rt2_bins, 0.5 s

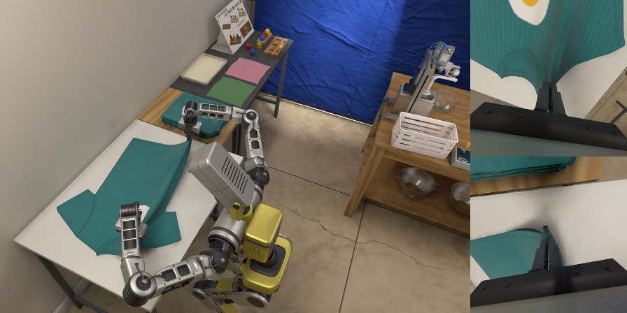R 483 -372 106, 10 1 -100, -99 -13 -10, 5. L 398 244 106, 9 2 -100, -99 -14 -9, 4. Base. Camera -224 756 1385, 25 -64 -73, -91 -41 4

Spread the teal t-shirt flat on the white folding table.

0 138 134 163 130 115 120 241 160 136 163 130 116 118 255 128 128 128
